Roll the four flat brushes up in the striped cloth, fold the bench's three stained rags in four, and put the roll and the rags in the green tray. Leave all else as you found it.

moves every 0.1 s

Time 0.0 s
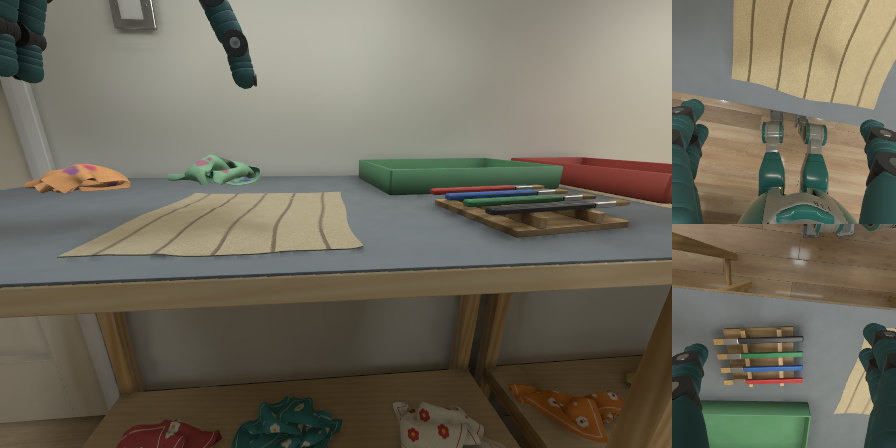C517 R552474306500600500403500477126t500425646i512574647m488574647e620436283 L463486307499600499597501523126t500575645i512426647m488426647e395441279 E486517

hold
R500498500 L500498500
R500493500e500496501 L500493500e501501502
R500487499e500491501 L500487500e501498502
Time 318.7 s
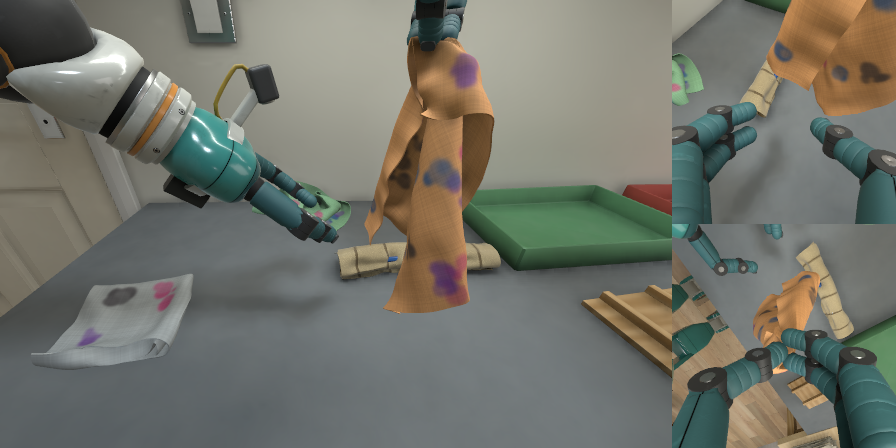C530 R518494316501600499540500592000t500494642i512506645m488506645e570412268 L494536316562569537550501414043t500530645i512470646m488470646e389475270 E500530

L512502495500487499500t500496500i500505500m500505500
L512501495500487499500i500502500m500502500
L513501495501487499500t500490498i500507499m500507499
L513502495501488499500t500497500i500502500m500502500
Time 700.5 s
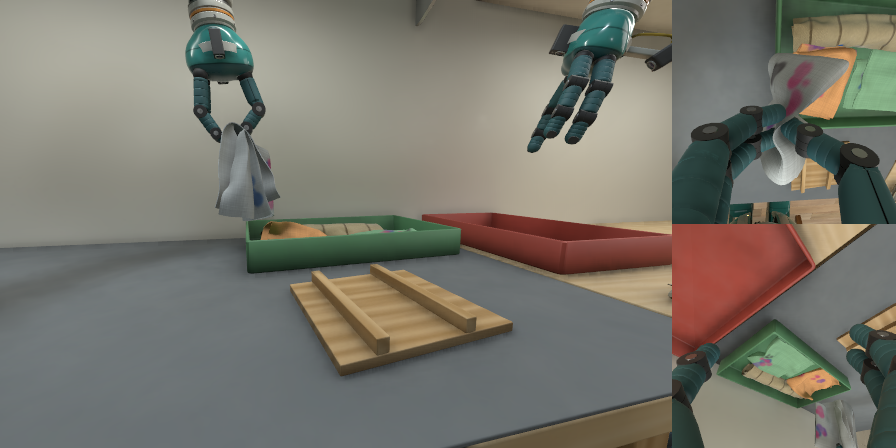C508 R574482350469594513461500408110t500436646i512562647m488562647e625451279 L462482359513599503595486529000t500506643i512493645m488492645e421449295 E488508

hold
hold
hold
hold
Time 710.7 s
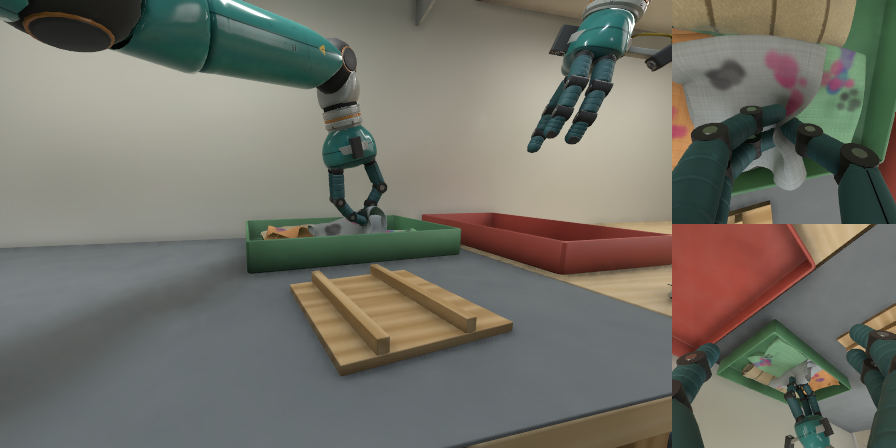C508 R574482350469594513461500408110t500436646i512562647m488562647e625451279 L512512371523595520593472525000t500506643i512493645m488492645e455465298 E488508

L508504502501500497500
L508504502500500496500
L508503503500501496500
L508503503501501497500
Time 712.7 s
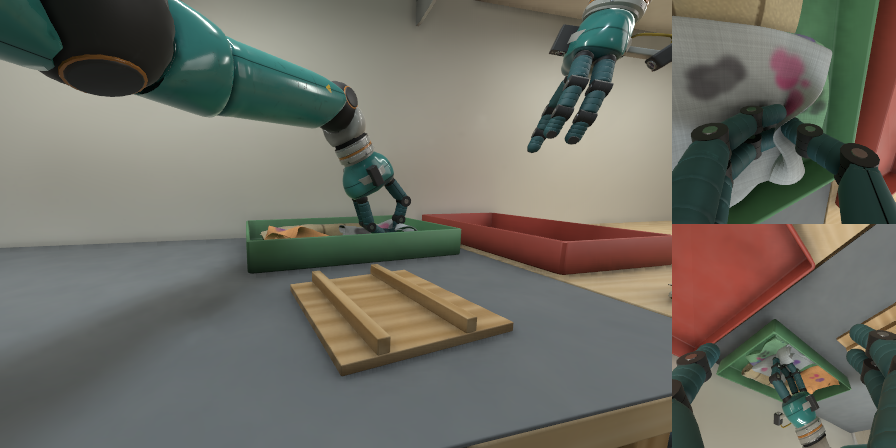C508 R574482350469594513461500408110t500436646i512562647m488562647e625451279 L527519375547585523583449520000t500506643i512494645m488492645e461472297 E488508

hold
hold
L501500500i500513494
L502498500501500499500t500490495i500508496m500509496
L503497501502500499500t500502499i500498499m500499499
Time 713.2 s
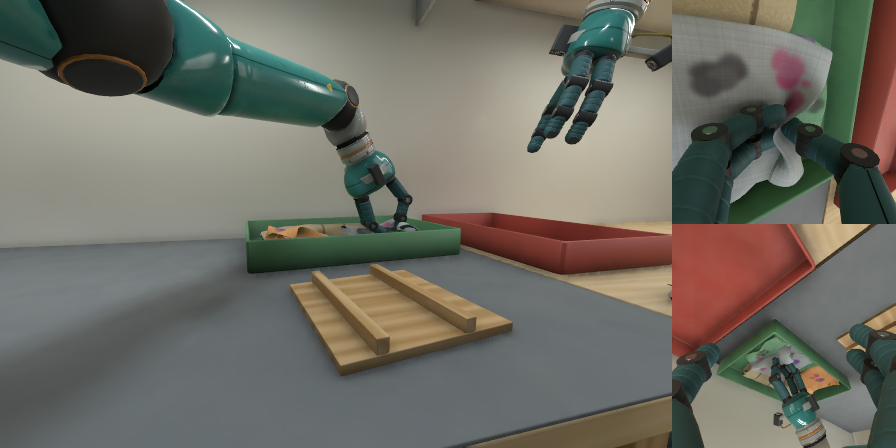C508 R574482350469594513461500408110t500436646i512562647m488562647e625451279 L527519375547585524583448520000t500506643i512493645m488492645e461472297 E488508

L503497501502500499500t500508502i500493501m500495501
L504496500t500518502i500484501m500484501
L502496501501500499500t500523502i500479501m500479501
L503496501501500498500t500515501i500485501m500485501
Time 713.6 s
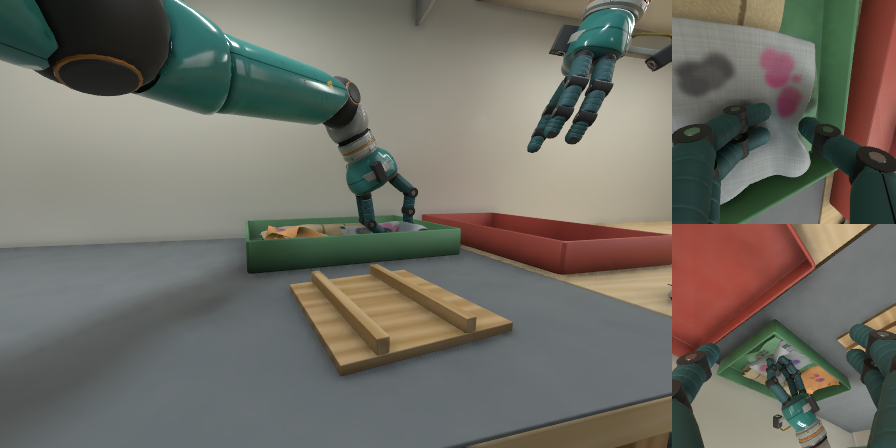C508 R574482350469594513461500408110t500436646i512562647m488562647e625451279 L529517375548584526582447519030t500525645i512478646m488477646e460472297 E488508

L502497501501500498500t500506500i500493500m500493500
L502496500501501499500
L502495500502501499500t500504500i500495500m500495500
L501492501t500512500i500488500m500488500
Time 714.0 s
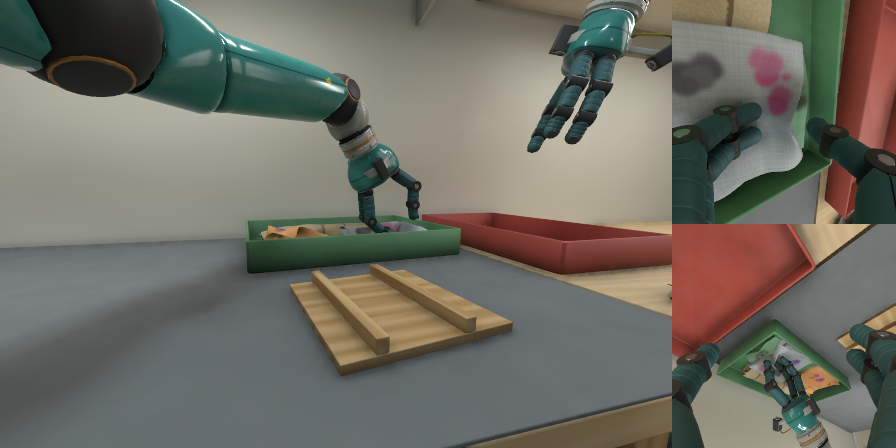C508 R574482350469594513461500408110t500436646i512562647m488562647e625451279 L530515376550582527582445517040t500529645i512472646m488472646e459472298 E488508

L499490501501499500500t500511500
L499488500501500501500
L498488500
L498488501501500501500
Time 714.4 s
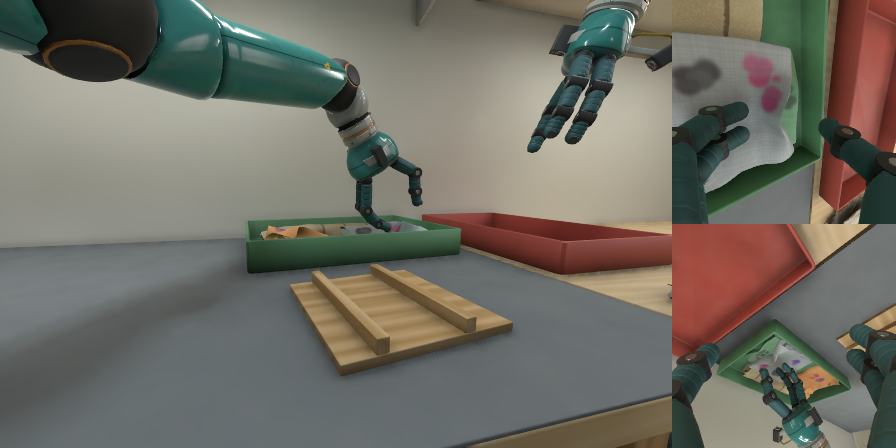C508 R574482350469594513461500408110t500436646i512562647m488562647e625451279 L529510376549582528582445516059t500538645i512462646m488462646e458470298 E488508

L498488501
L498488501501500501500
L497488501501500501500t500504500i500496500m500496500
L494489501501499503500t500513500i500487500m500488500
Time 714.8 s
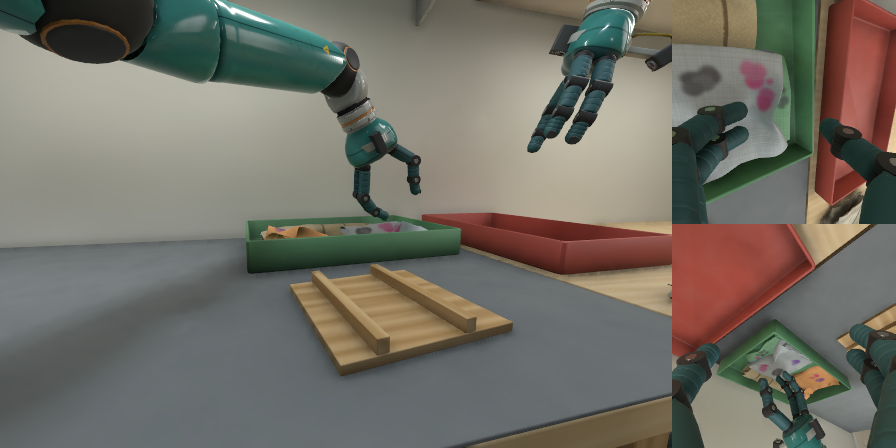C508 R574482350469594513461500408110t500436646i512562647m488562647e625451279 L528505376548583530583447516062t500540645i512461646m488461646e457467298 E488508

L491489501501499505500t500520500i500480500m500480500
L490489501501499505500
L489490501501499505500
L489490501501499506500
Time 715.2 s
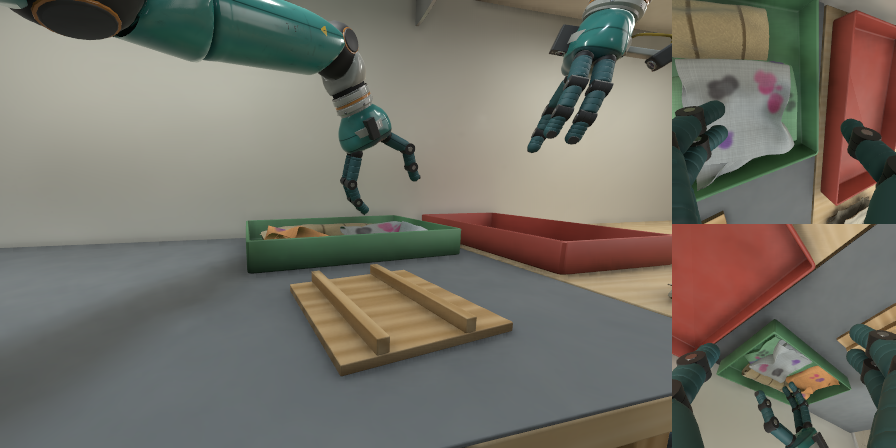C508 R574482350469594513461500408110t500436646i512562647m488562647e625451279 L523500377540586532587453516098t500558645i512443646m488443647e456463298 E488508

L489489501501498506500m500499500
L489489501501498505500
L489489501501499505500
L489490501501499505500
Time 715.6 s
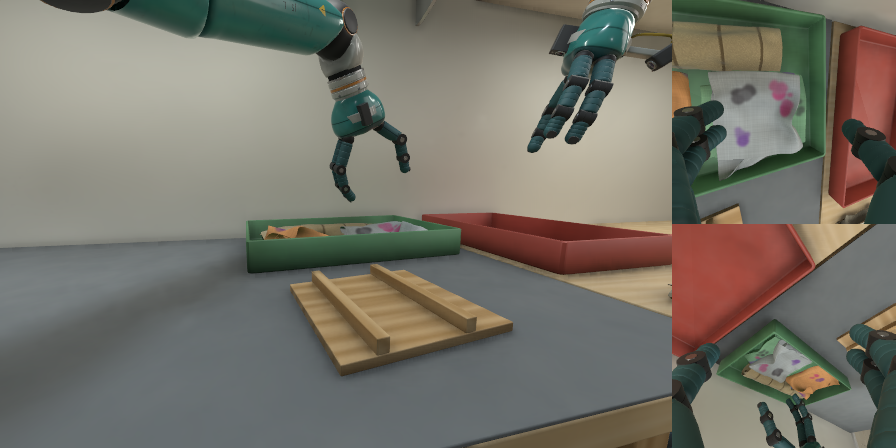C508 R574482350469594513461500408110t500436646i512562647m488562647e625451279 L518496377533588534590460518099t500559645i512442646m488442647e456459298 E488508

L489489501501499505500
L489489501501499506500
L489489501501499506500
L489490501500499505500
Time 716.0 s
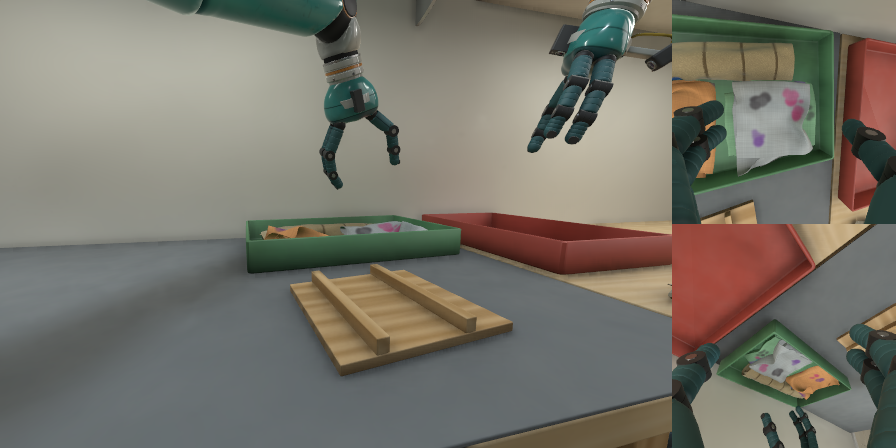C508 R574482350469594513461500408110t500436646i512562647m488562647e625451279 L513491378525590536593467518100t500559645i512442646m488442647e456455297 E488508

L490490501501499505500
L494494500
hold
hold
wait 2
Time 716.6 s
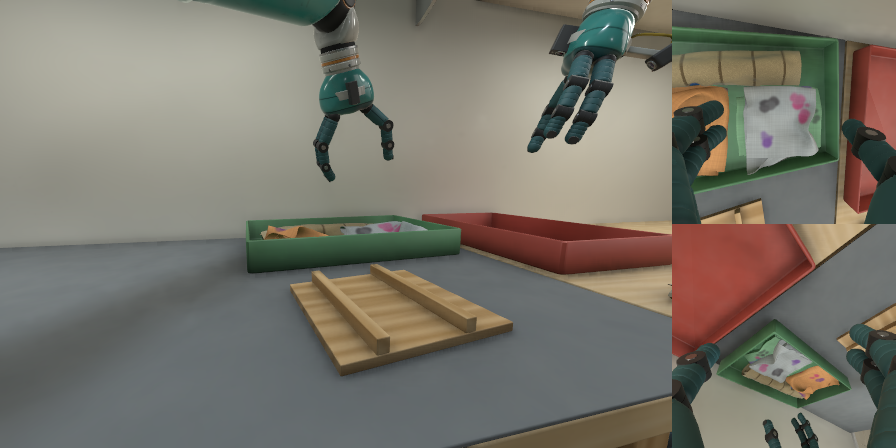C508 R574482350469594513461500408110t500436646i512562647m488562647e625451279 L510489378521590537594470519100t500559645i512442646m488442647e456452297 E488508

L495502498499493499500t500495500i500505500m500504500
L489503496499486497500t500487500i500513500m500512500
L486504495499483496500m500512500
L486504495499483496500i500511500m500511500
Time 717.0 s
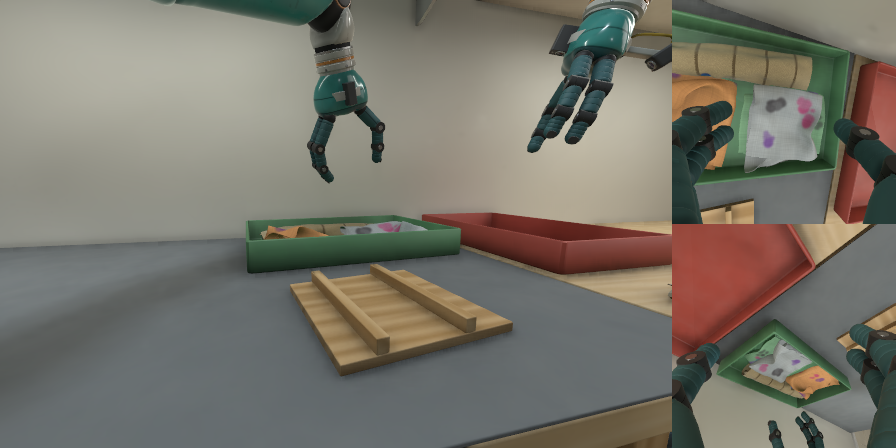C508 R574482350469594513461500408110t500436646i512562647m488562647e625451279 L507490377518590539588467535081t500549645i512452646m488451647e449453298 E488508

L487504495498484496500t500496500m500505500
L488503495498484496500t500497500m500504500
L487504495499484496500t500502500i500505500m500505500
L486504495499484497500t500502500i500501500m500501500
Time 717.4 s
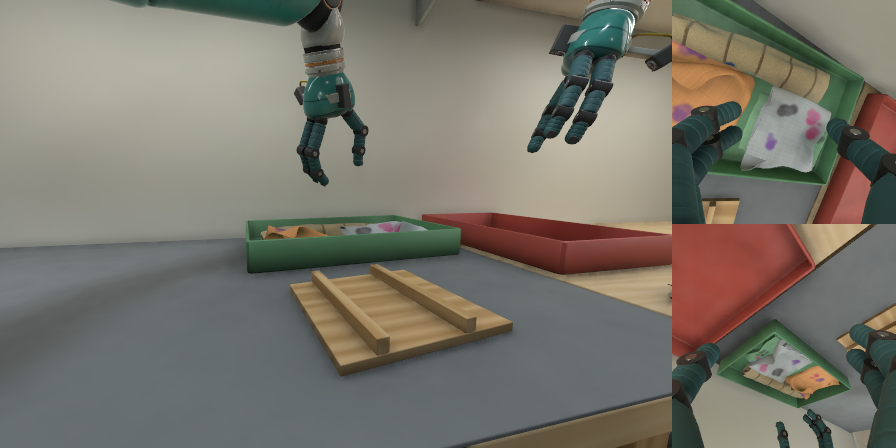C508 R574483350469594513461500408110t500436646i512562647m488562647e625451279 L501491375513590542575463556071t500546645i512457646m488457647e441454299 E488508

L487504495498484497500t500499500i500502500m500502500
L488503495499484496500t500490500i500506500m500507500
L487504495499484496500t500497500i500498500m500499500
L486504495498484496500t500497500i500502500m500503500
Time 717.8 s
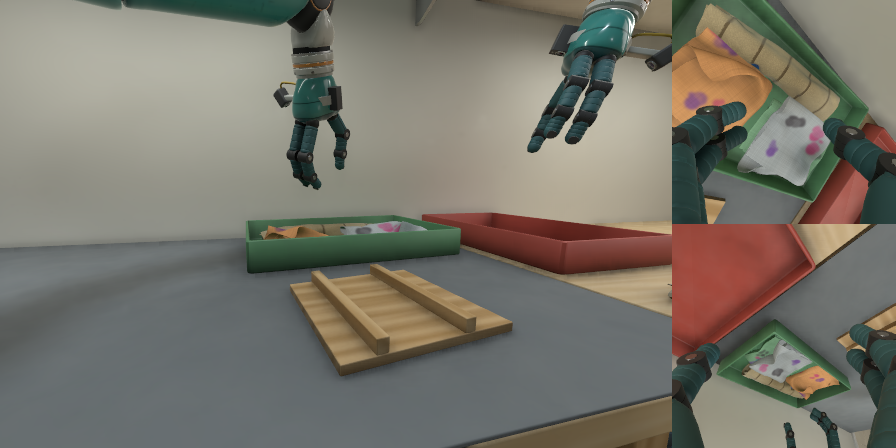C508 R574482350469594513461500408110t500436646i512562647m488562647e625451279 L495493373508590543557461572063t500541646i512461646m488461647e435455298 E488508

L488505495498484496500t500499500i500502500m500502500
L490506496499484497500t500492499i500507499m500507499
L490507496499484497500t500497500i500502500m500502500
L490506496499484496500t500489498i500508499m500508499
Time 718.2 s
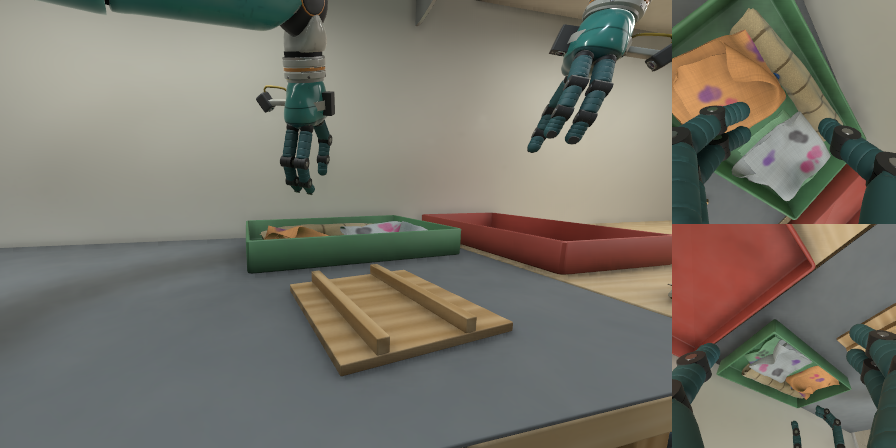C508 R574482350469594513461500408110t500436646i512562647m488562647e625451279 L490496371502591542535460585056t500537645i512464646m488464646e432456298 E488508

L490506496498484496500t500502500i500498500m500498500
L490507495498484496500
L490507496499483497500i500495501
L489506496499483497500
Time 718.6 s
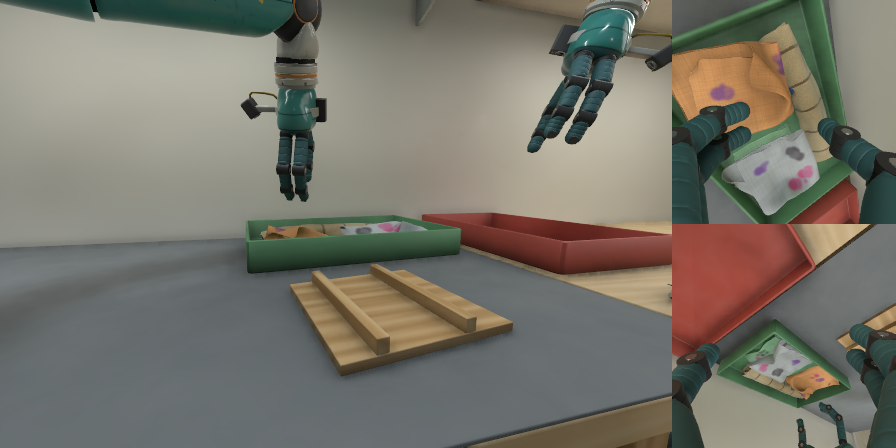C508 R574482350469594513461500408110t500436646i512562647m488562647e625451279 L485499369497591541510460591058t500538645i512463646m488463646e429457298 E488508

L490506496499484496500
L490507496499484496500
L490507496498484496500e496508500
L490506496498485497500
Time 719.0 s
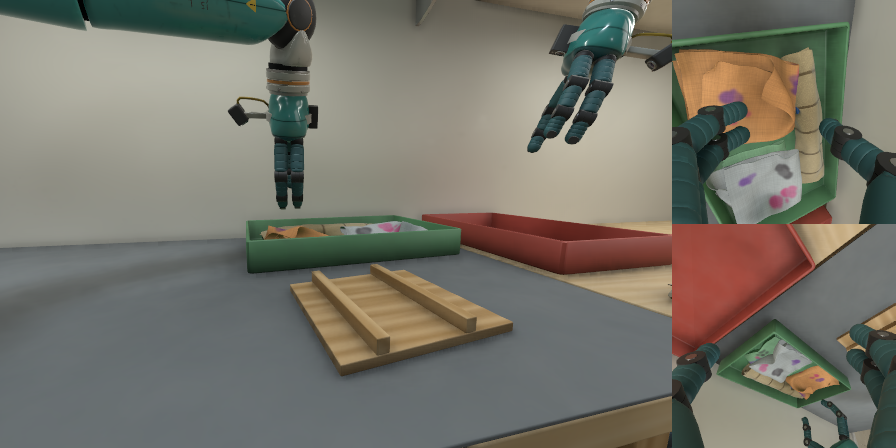C508 R574482350469594513461500408110t500436646i512562647m488562647e625451279 L480501367493592538485462591059t500539645i512462647m488463646e427459298 E488508

L494504498499491498500
hold
hold
hold
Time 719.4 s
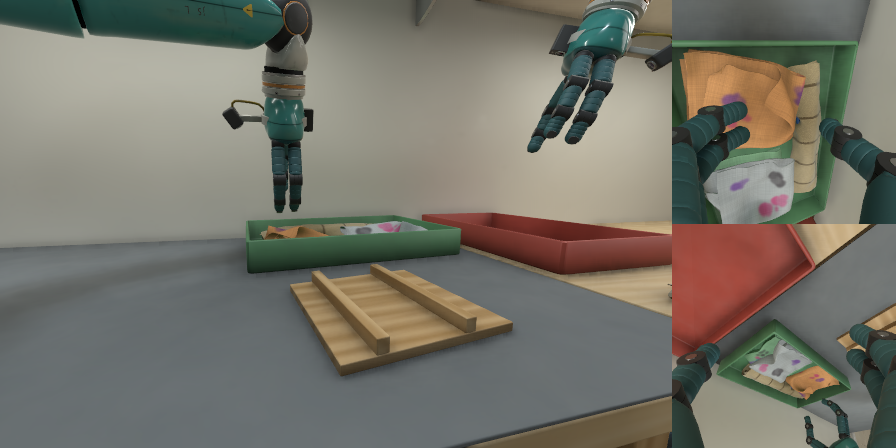C508 R574482350469594513461500408110t500436646i512562647m488562647e625451279 L479502366492593536477463590059t500539645i512462647m488463646e427460298 E488508

L505502504503499501500t500498500i500502499m500501500
L509505508505498502500t500491499i500507499m500507500
L510507510506498502500t500497500i500502500m500502500
L510506510506498502500t500489498i500508499m500509499
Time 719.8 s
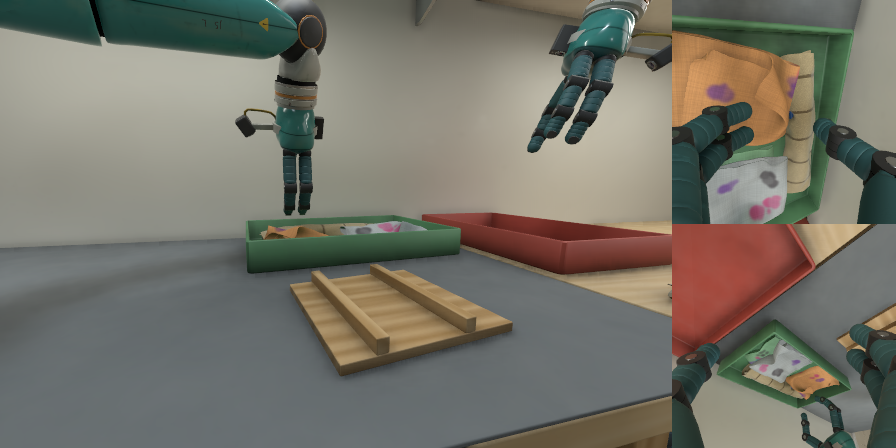C508 R574483350469594513461500408110t500436646i512562647m488562647e625451279 L482505370488590543476456586051t500534645i512465646m488466646e430461299 E488508

L510506510506498502500t500503501i500499501m500498501
L510506510506497502500
L511507511506498502500
L510507510506498501500i500498500m500498500
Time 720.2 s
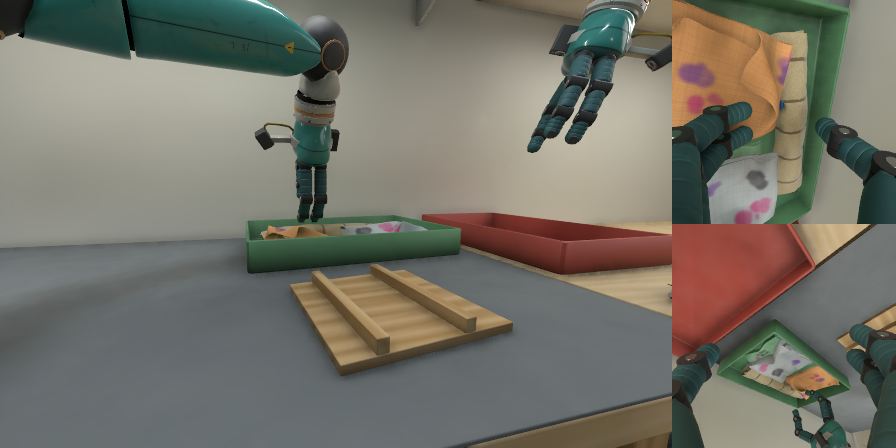C508 R574482350469594513461500408110t500436646i512562647m488562647e625451279 L487507375484585550474448581053t500536646i512465647m488465647e436462299 E488508

L506507507504499501500
L502508504
L500509502
L500509502
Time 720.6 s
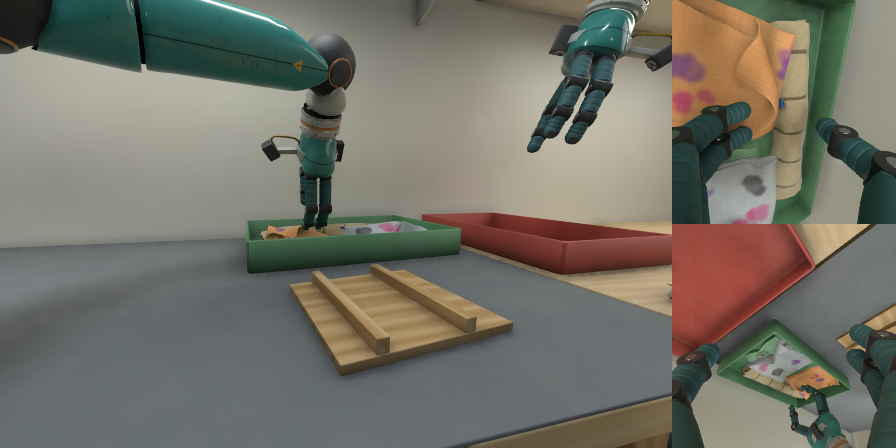C508 R574482350469594513461500408110t500436646i512562647m488562647e625451279 L488511376483584552474446580054t500536646i512465647m488465647e439464300 E488508

L501509502
L501509502
L501508502
L500507503
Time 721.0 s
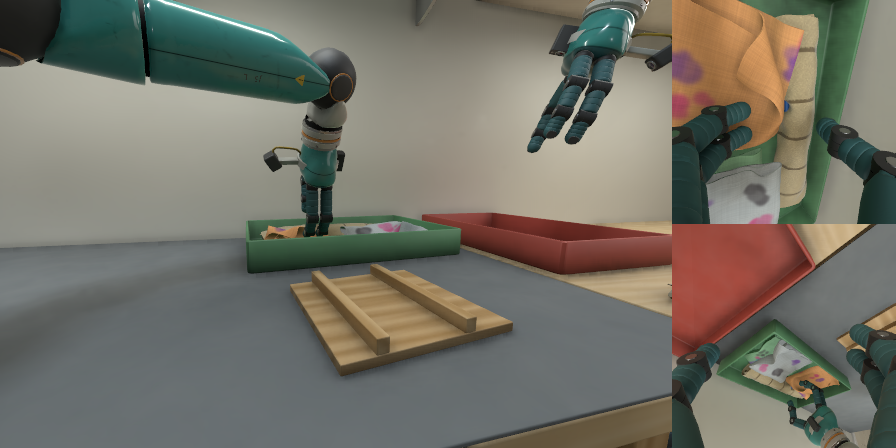C508 R574482350469594513461500408110t500436646i512562647m488562647e625451279 L488515377483584552474446580054t500536646i512464647m488465647e440466300 E488508

L498504503
L496501503
L495499504
L495499504
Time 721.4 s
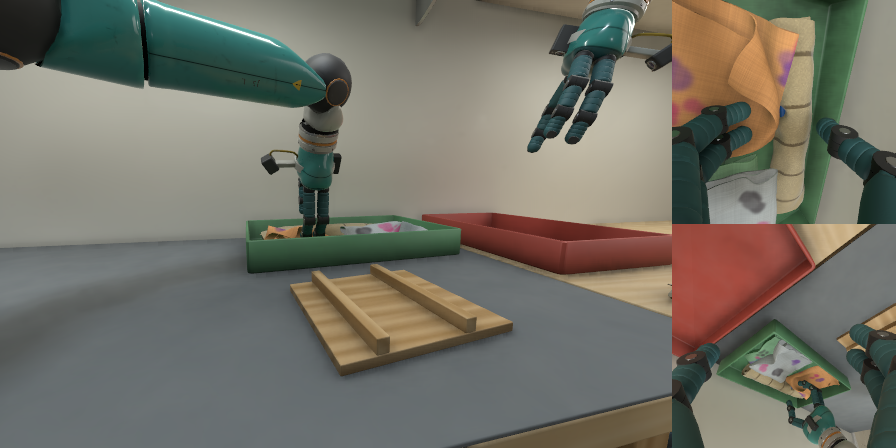C508 R574482350469594513461500408110t500436646i512562647m488562647e625451279 L487515379484584552474446580054t500536646i512464647m488465647e440467300 E488508

L495499504
L495499503
L495499503
L495499503
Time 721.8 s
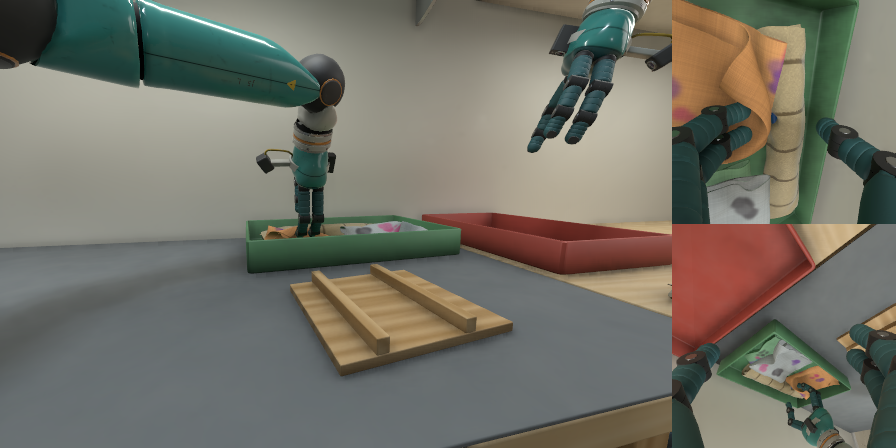C508 R574482350469594513461500408110t500436646i512562647m488562647e625451279 L484515381483584552474446580054t500536646i512464647m488465647e439467300 E488508

L497499502
hold
hold
L498498501
L496497502
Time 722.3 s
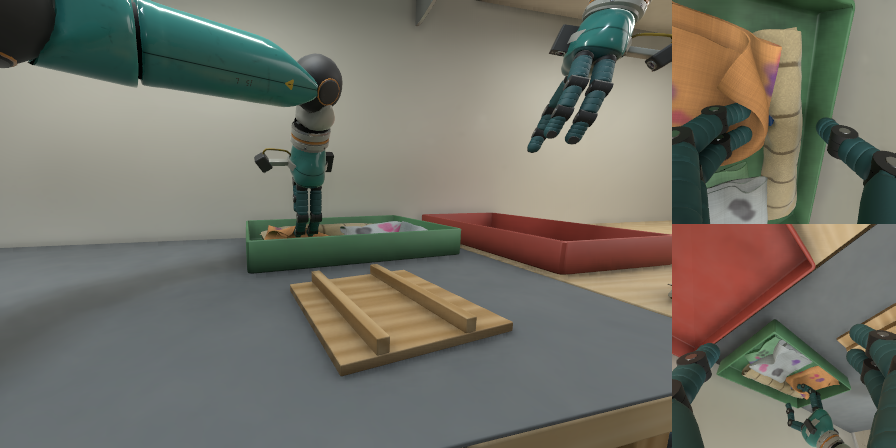C508 R574482350469594513461500408110t500436646i512562647m488562647e625451279 L483514381484584552474446580054t500536646i512464647m488465647e438467300 E488508

L495496503
L495496503
L495496502
L495496502
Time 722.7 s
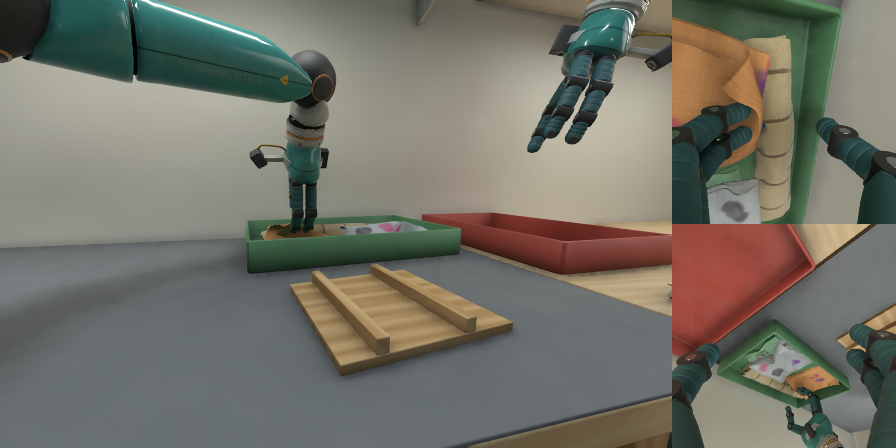C508 R574482350469594513461500408110t500436646i512562647m488562647e625451279 L481512382484584552474446580054t500536646i512464647m488465647e437466300 E488508

L495496503
L495497503
L495497502
L495496502
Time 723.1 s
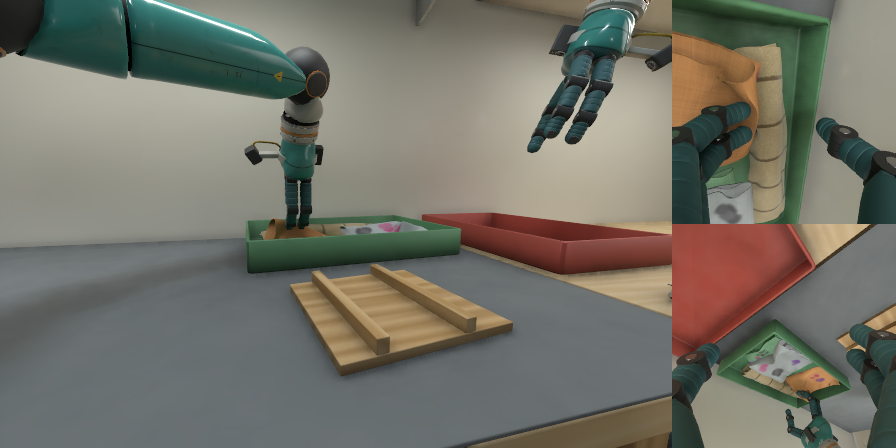C508 R574482350469594513461500408110t500436646i512562647m488562647e625451279 L479511383484584552474446580054t500536646i512464647m488465647e436465300 E488508

L495497503
L495498503
L496498502
L496498503
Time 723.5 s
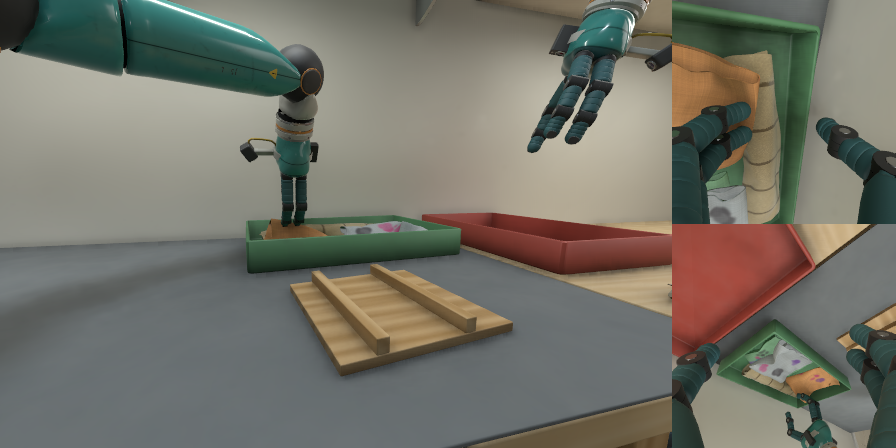C508 R574482350469594513461500408110t500436646i512562647m488562647e625451279 L477510384484584552474446580054t500536646i512464647m488465647e436465299 E488508

L495498503
L495498503
L495498503
L496498502
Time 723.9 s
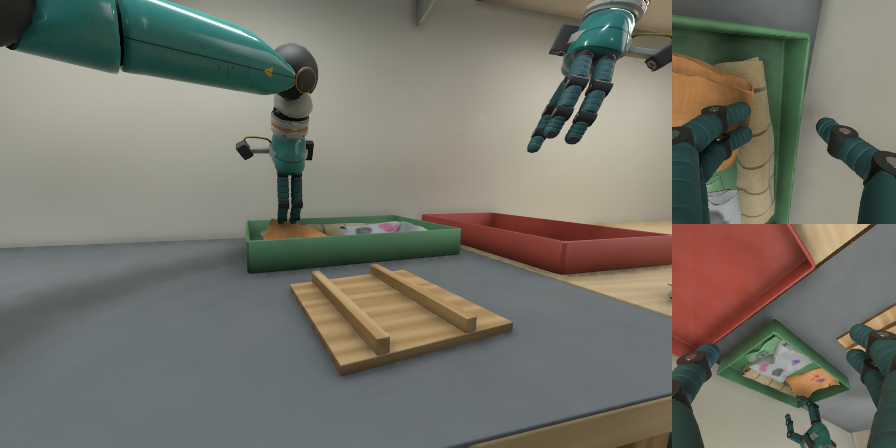C508 R574482350469594513461500408110t500436646i512562647m488562647e625451279 L475509386484584552474446580054t500536646i512464647m488465647e435464299 E488508

L496498502
L496498503
L496499503
L496500503
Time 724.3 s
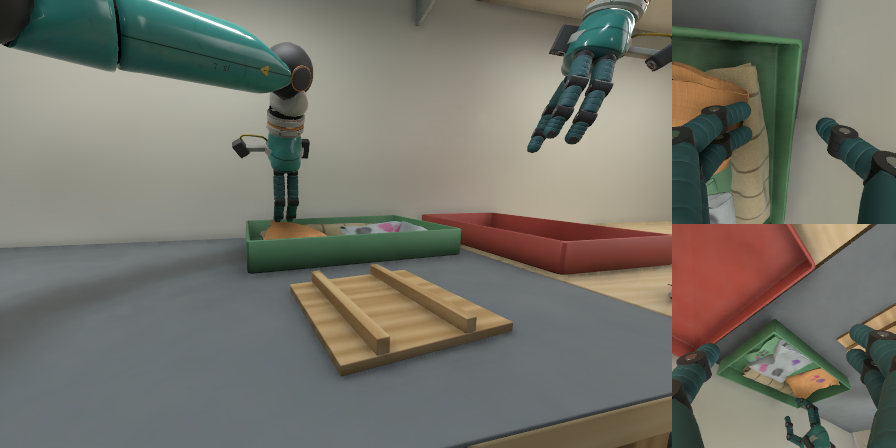C508 R574482350469594513461500408110t500436646i512562647m488562647e625451279 L473508387484584552474446580054t500536646i512464647m488465647e435464299 E488508

L496500503
L497500502
L497501502
L496501503
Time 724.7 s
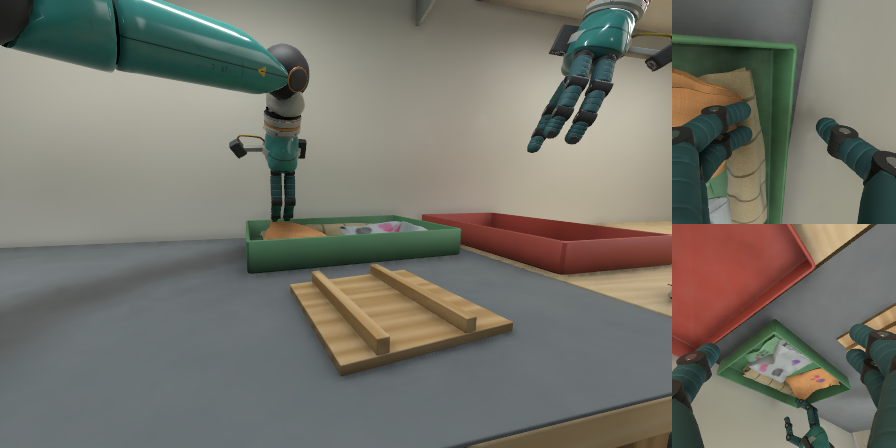C508 R574482350469594513461500408110t500436646i512562647m488562647e625451279 L472508388484584552474446580054t500536646i512464647m488465647e435464299 E488508

L496500504
L497500503
hold
hold
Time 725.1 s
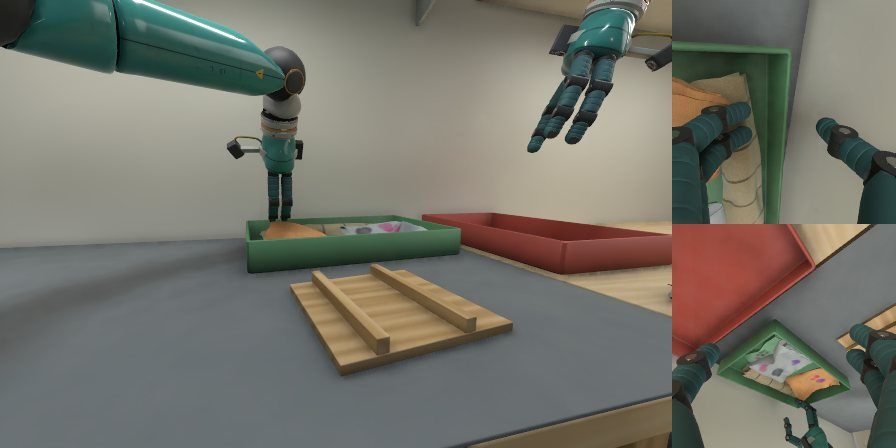C508 R574482350469594513461500408110t500436646i512562647m488562647e625451279 L470508389484584552474446580054t500536646i512464647m488465647e435464299 E488508

hold
L500496500t500502500i500499500m500498500
L500493499
L501491498
L501491498i500499500
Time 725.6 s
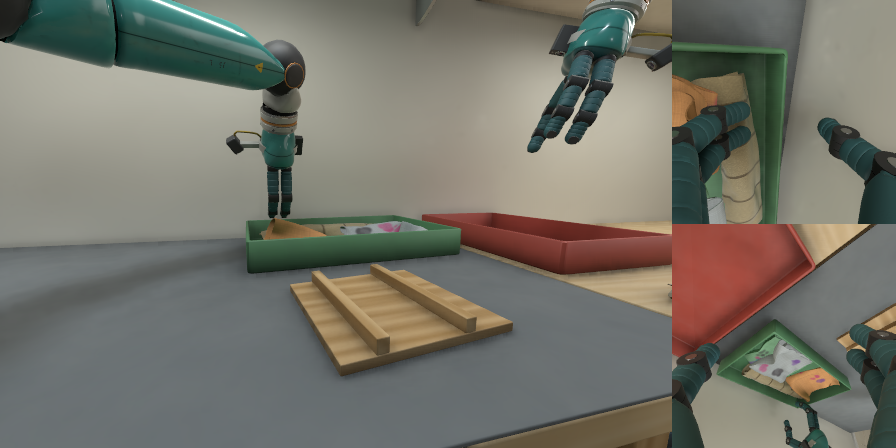C508 R574482350469594513461500408110t500436646i512562647m488562647e625451279 L471506389484584552474446580057t500538646i512464647m488463647e435463299 E488508

L501491499
L501492499
L501492498
L501491497t500504500i500496500m500496500
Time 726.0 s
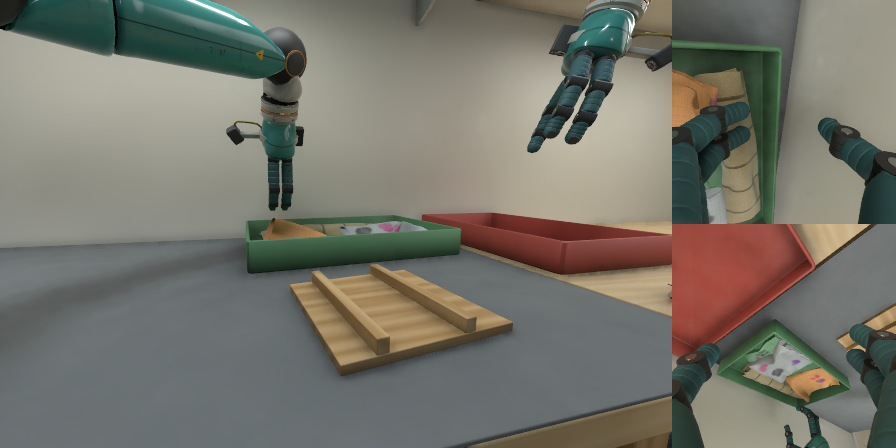C508 R574483350469594513461500408110t500436646i512562647m488562647e625451279 L471502388483584552474446580057t500538646i512463647m488463647e435461299 E488508

L503490495497500499500t500512500i500487500m500488500
L505489492495500498500t500518500i500482500m500482500
L506489490494501498500
L506489490493501498500
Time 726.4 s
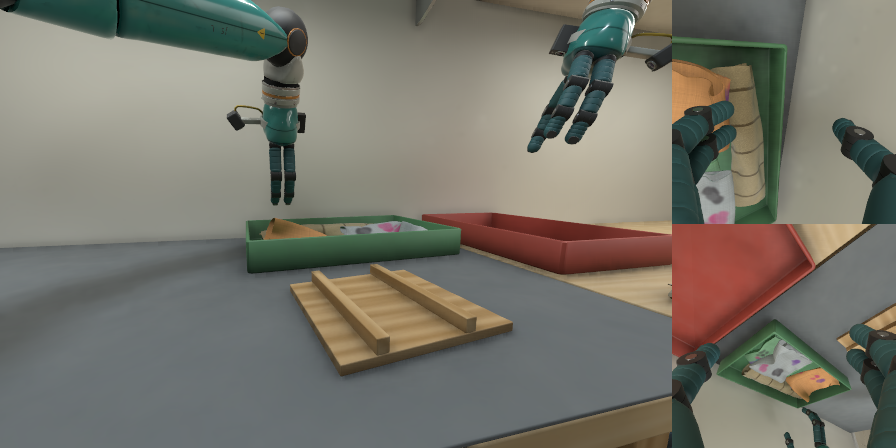C508 R574483350469594513461500408110t500436646i512562647m488562647e625451279 L473497385486587547473451583088t500553646i512448647m488448647e436458299 E488508

L506489490493501498500i500496500
L507489490493501498500
L506488490493501498500i500499500
L506489490493501498500
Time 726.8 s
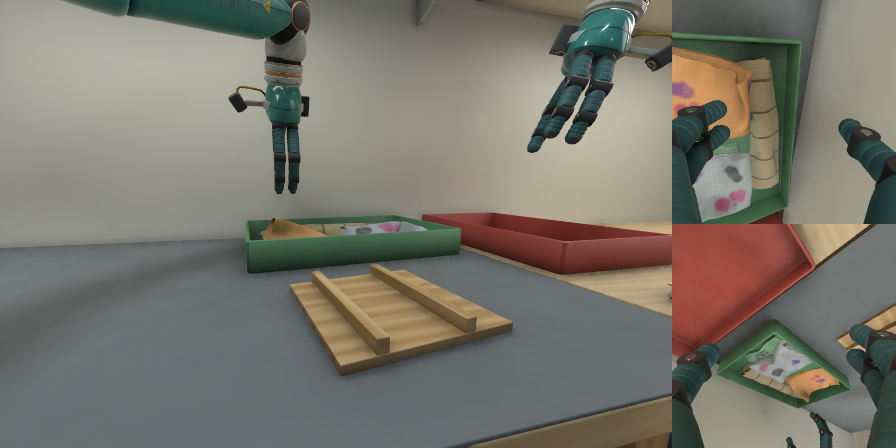C508 R574482350469594513461500408110t500436646i512562647m488562647e625451279 L476493380489592537473461588094t500556646i512445647m488445647e440454298 E488508

L507489490494501498500
L507489490494501498500t500504500i500496500m500496500
L506491490494500498500t500512500i500488500m500488500
L507492490494500498500t500515501i500487501m500486501
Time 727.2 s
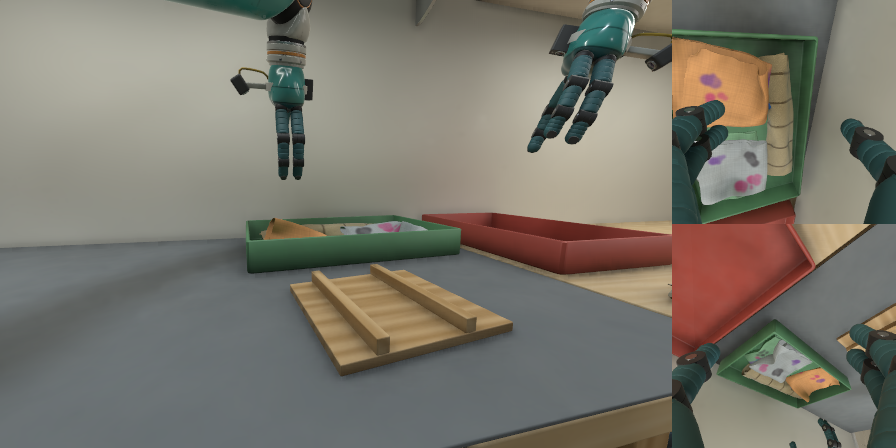C508 R574482350469594513461500408110t500436646i512562647m488562647e625451279 L478488375492595529473470592102t500560646i512441647m488441647e443451298 E488508

L507493490494500498500t500511501i500488500m500488500
L507493491495500498500i500491499m500491499
L507494491495500499500t500505499m500495499
L506494490495500499500
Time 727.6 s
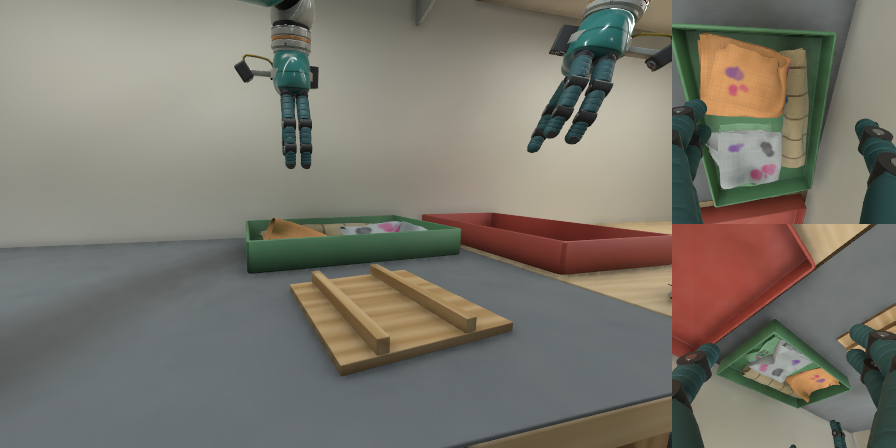C508 R574482350469594513461500408110t500436646i512562647m488562647e625451279 L482485371495598521473478594126t500572647i512427647m488427647e448449297 E488508

L507493490495500498500i500499500
L507493490494500498500
L507493491494500499500
L506494492495500499500
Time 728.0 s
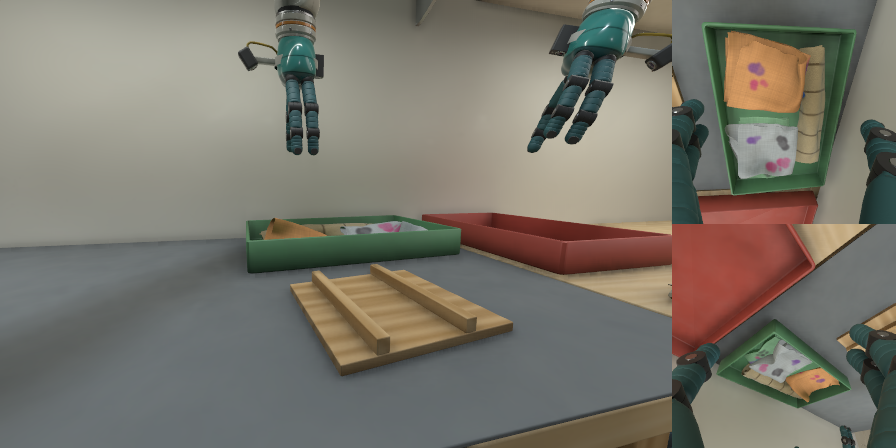C508 R574482350469594513461500408110t500436646i512562647m488562647e625451279 L485482367497599513472487595126t500575645i512426646m488426646e453446296 E488508

L504496495
L501499498
hold
hold
